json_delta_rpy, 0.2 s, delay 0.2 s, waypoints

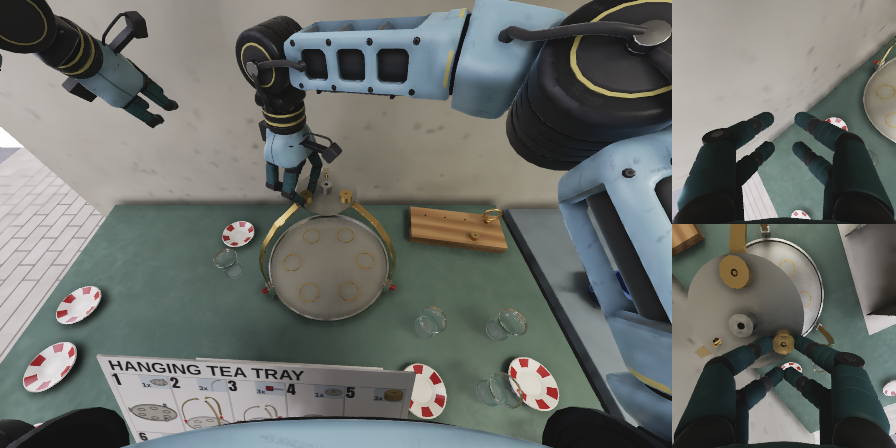R 469 74 300, -1 0 -100, -86 51 0, 18, tips 19 -17 131, 19 17 131, -19 6 128, -19 -7 128. L 579 327 409, 64 0 -77, -54 -71 -45, 21, tips 19 18 131, 19 -18 131, -19 -18 131, -19 18 131. Base. Head 0 52. Camera 129 2 633, 61 0 -79, 0 -100 0

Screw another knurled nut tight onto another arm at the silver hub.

{"right": {"position": {"x": -6.4, "y": 2.5, "z": 0.6}, "rotation": {"roll": 0.0, "pitch": 0.1, "yaw": 22.2}, "grip": 0.20, "thumb": {"thumb_x": 0.0, "thumb_y": -3.5, "thumb_z": 0.3}, "index": {"index_x": 0.0, "index_y": 3.2, "index_z": 0.1}, "middle": {"middle_x": 0.0, "middle_y": 3.9, "middle_z": -0.1}, "ring": {"ring_x": 0.0, "ring_y": -3.9, "ring_z": -0.1}}, "left": {"position": {"x": 0.0, "y": -0.3, "z": 0.1}, "thumb": {"thumb_x": 0.0, "thumb_y": 0.1, "thumb_z": 0.0}, "index": {"index_x": 0.0, "index_y": -0.7, "index_z": 0.1}, "middle": {"middle_x": 0.0, "middle_y": -0.6, "middle_z": 0.1}, "ring": {"ring_x": 0.0, "ring_y": 0.0, "ring_z": 0.1}}, "base": {"forward": 0.0, "left": -0.1, "turn_left": 0.0}, "head": {"pan": 0.1, "tilt": 0.5}}
